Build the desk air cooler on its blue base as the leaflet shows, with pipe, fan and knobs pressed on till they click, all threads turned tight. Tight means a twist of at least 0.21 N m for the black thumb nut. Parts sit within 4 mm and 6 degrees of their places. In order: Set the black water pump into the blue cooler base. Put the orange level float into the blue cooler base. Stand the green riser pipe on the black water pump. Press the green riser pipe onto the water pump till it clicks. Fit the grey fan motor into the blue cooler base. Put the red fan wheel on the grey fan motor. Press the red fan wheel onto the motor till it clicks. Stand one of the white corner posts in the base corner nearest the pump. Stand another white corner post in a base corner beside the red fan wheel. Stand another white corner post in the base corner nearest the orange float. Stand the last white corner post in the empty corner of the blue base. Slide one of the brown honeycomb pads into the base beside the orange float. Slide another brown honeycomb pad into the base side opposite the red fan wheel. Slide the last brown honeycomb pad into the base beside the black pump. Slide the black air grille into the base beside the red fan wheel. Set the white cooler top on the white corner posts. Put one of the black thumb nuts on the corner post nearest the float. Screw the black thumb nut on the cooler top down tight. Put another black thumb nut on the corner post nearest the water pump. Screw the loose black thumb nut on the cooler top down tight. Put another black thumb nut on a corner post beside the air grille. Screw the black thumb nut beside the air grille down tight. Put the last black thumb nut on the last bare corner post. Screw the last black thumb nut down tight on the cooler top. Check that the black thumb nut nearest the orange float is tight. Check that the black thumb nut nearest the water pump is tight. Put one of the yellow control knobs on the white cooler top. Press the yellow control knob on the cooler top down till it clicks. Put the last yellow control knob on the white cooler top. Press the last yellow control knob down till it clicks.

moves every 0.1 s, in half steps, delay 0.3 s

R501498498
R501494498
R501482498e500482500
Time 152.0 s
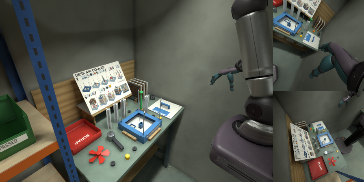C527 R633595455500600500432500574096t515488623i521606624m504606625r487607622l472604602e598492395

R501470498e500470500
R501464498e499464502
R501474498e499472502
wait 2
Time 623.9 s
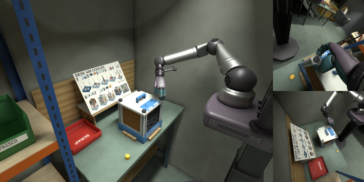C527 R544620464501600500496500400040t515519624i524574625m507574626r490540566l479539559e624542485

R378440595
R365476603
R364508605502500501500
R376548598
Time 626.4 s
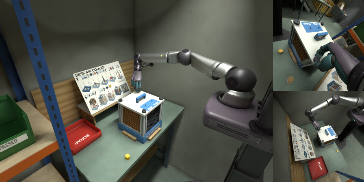C527 R506622494500600500487500401022t515526625i524564626m506563626r490540566l479539559e582557480

R501498498499562502500t506540481i497481492m498478489r500500497e575502519
R501498498499556502500i496481492m498476488r500500497l501501498
R498498499501540503500t510539481i496483493r500500497l501501498
Ri495482492m505481490r500500497l500500498
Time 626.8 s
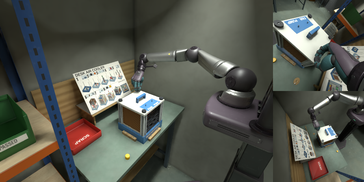C527 R506622494501600500450500413018t513529624i524561625m507564625r490540564l479539557e595554485

Rr500500497l500500498
R498496499500504500500
Rt512538481i495481492m501479489r500501497l500501498
hold
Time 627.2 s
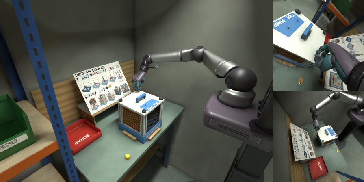C527 R507622494500600500431500427014t510531623i525560624m501561625r490540561l479540555e604554486

R501498498500504500500
R501498498500516500500t513538481i496480491r500501499l500501499
R501498498500532500500
R501498498502544501500
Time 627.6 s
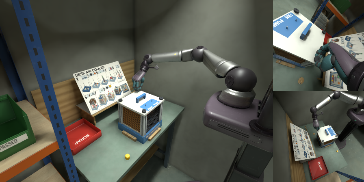C527 R506622494500600499430500428016t510531623i524561625m504562625r490541557l478541552e604554486

R501498498502548501500i495480491r500502499
R501498498502538501500
R500498500500526500500t517538481m501477488
hold
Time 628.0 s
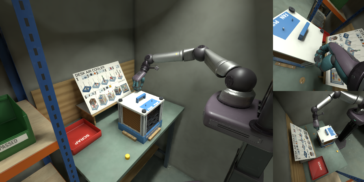C527 R506622494500600499423500437015t509531623i525560625m504562625r490541557l478542551e607552487

Rt520539481i497482492
hold
hold
R501498498500510500500t519539480i494481491
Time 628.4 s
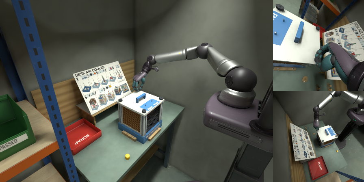C527 R506622494500600499414499449015t506531623i524559624m505563625r490543556l478542551e610549486

R501498498500520500500
R501498498500530500500t520539480
R502498501502532501500
R502498501502526501500t521540479
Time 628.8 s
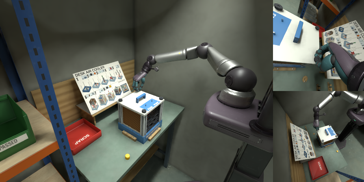C527 R506622494500600499413499451015t508531623i525559624m506563625r490543556l478542551e611548486

hold
hold
hold
hold
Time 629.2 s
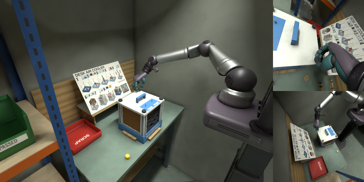C527 R506622494499600499407499462016t508531623i523560624m505563625r490543556l478542551e613545486

R502498501501504498500
hold
hold
hold
Rt517531487i497485494m500481491
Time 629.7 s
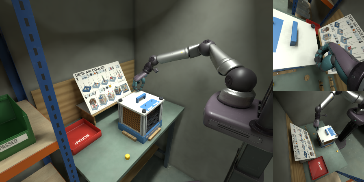C527 R506622494499600500406499465016t508531623i523560624m505563625r490543556l478542551e613544486

Rt507511497i499495498m500493497
Rt500499500i500501500m500501500
Rt500497500i499503500m500503500
Rt501495500i500505500m500504500
Rt505488500i500514500m501511499r500498504l501498502
Rt506490501i499515500m501509500l500499503
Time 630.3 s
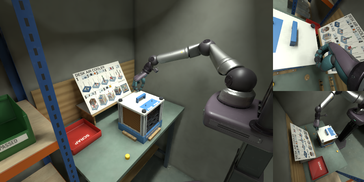C527 R506622494500600500406500465017t507530623i525560625m505564626r490543556l478542551e613543486

Rt505495501i499509500m501505500r500498507l501498506
R502494497t503500501i499501501m501500500
R500470496500498500500r500500504l500500503
R495442492500490500500t502501500i500498500r500500502l500500502
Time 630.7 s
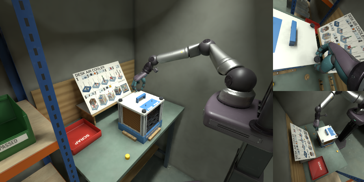C527 R506622494500600500406500466039t511520623i524574625m505574625r490541559l478540553e613543486

R482416475500470500500t501500500r500500502l500500502
R465404453500448500500
R440410424500430500500
R422428401500424500500
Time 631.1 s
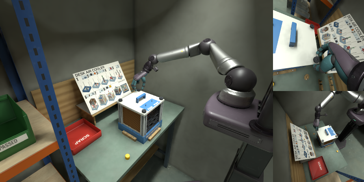C527 R506619494500600500406500465040t514520624i523575626m506574625r490541564l478540558e613542485

R409454384500426500500
R402478376500428500500
R403508374500426500500
R405534378500424500500
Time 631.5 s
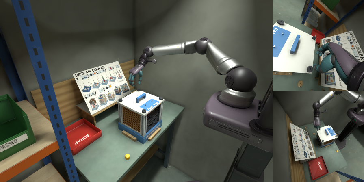C527 R499606486500600500420500439040t515520624i523574625m506574625r490540566l479539559e604541484

R420562396500424500500
R438580416500428500500
R462586447500446500500
R481580470500466500500
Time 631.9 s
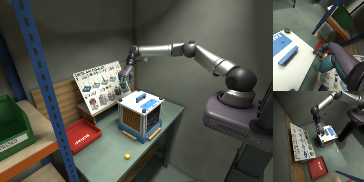C527 R484605468500600500449500414040t515520624i523574625m506574625r490540566l479539559e582546478

R496558488
hold
hold
hold
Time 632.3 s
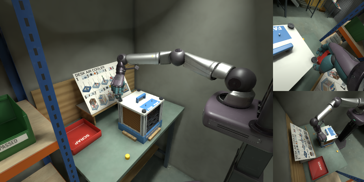C527 R476617457500600500479500402040t515520624i523574625m506574625r490540566l479539559e565556469

hold
hold
R503500499t500505500i500496500m500495500
R504502498
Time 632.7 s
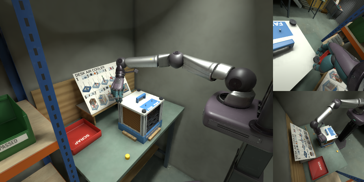C527 R476621457500600500482500402040t515520624i523574625m506574625r490540566l479539559e563559469

Ri500496500m500495500
Rt500504500i500496500m500495500
Rt500504500i500496500m500495500
R503498499499504502500t500504500i500496500m500495500
R503498499499522502500t500499500i500496500m500495500
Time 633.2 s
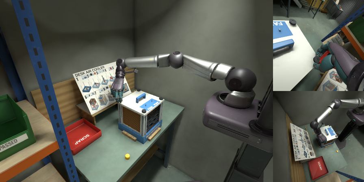C527 R476622457500600500482500402031t515524624i523570625m506570625r490540566l479539559e563559469

R503498499500546500500i500496500m500495500
R503498499500568500500i500496500m500495500
R504498500500580500500i500496500m500499500
R504498500499578502500i500496500m500500499
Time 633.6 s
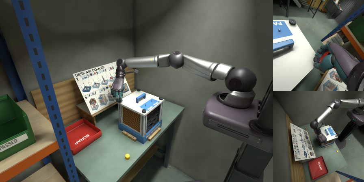C527 R476622457500600500479500402024t515526625i523565625m506564625r490540566l479539559e564559469

R503498502499570502500t501508498i500498499m500494497
R503498502499562502500t503524493i498491496m499486494r500500498l500500498
R503498502499554502500t505537485i497484493m498479490r500500497l501500497
R503496502499540502500t506540481i497481492m498476488
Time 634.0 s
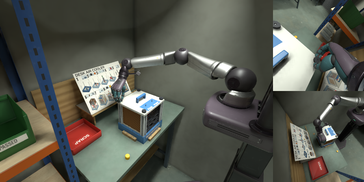C527 R476622456500600500446500416023t515524624i524561625m506563626r490540566l479539559e574554476

Rt508540481r500500497l501501497
Rt509538482r500500497
Rl500500498
Rr500500497l500500498
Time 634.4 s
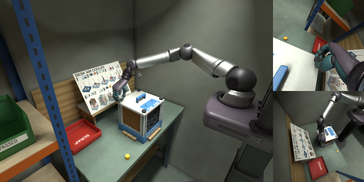C527 R476622456500600500424500435016t512529623i524559624m503561625r490540563l479539557e580548478

hold
Rt509539481i494482492m498476487r500501497l500501498
hold
hold
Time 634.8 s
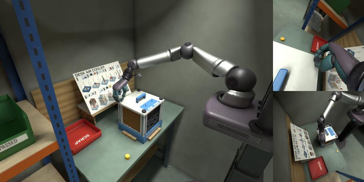C527 R476622456500600499421499439016t512529623i526559624m507562626r491540560l479540554e581547478

R502494501t511538482r499501499l500501499
hold
hold
R502494501500516500500i495481491r500501499l500500499
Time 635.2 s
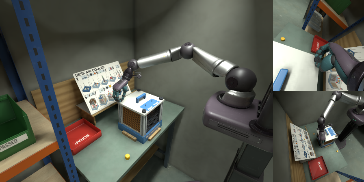C527 R476622456500600499421499438016t512529623i525559624m504562626r490542557l478541552e581547478

R502494501500530500500
R503494499500542500500
R502494501500544500500t512539481
R503494502500534500500
hold
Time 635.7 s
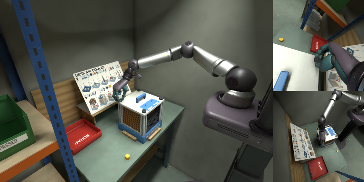C527 R476622456500600499417500444016t511529623i525559624m504562626r490543556l478542551e582546478

Rt515539481
hold
hold
hold
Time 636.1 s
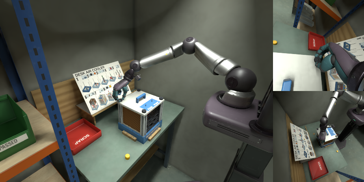C527 R476622456500600499409500458016t509529623i525558624m505562626r490543556l478542551e583539477

Rt509521493i497490496m501487494
Rt499500500i500499500m500499500
Rt500498500i500502500m499502500
Rt500496500i500504500m499503500
Rt503491500i500511500m500510499r500499502l500499501
Rt504492501i500512500m501509499r500497503l501498505
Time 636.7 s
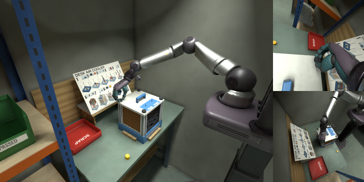C527 R476622456500600499409499459018t509529623i525559625m505563626r490543556l478542551e583539477

Rt504496501i498510500m502506499r500498506l500499504
Rt503500501i498503501m501501500r500499504l501498504
R502482497m501499500r500500503l501499504
R501452494500496500500r500500502l501499504
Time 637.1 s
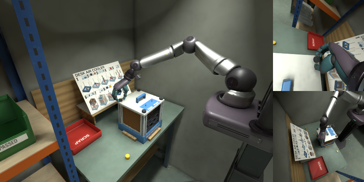C527 R476621457500600499408499460035t511521624i526570625m505572626r490541558l478540552e583538477

R503426479500480500500t501501500i500499500r500500502
R507414453500452500500r500500502
R510422429500426500500r500500502
R513440412500408500500r500500502
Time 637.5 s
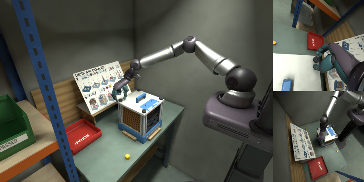C527 R476620456500600499409500460038t514520625i524573626m506573626r490540563l479539558e583537476

R514462403500400500500
R517480403500398500500
R518498401499396502500
R520514400499396502500
